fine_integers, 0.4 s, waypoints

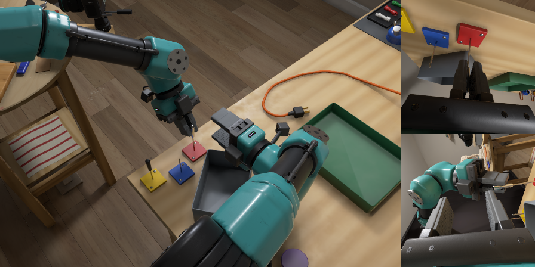R 719 4 159, 0 100 0, 0 0 -100, 54. L 697 96 85, -1 -50 -87, 100 0 -1, 9. Camera 362 -369 810, 38 47 -79, 73 -68 -6
71915,364,15861,-15748,15,25,5351,69730,9577,8490,19295,19313,-5230,892

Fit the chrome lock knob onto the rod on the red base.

71895,353,15894,-15748,14,23,5351,69731,9577,8037,19296,19311,-5231,0
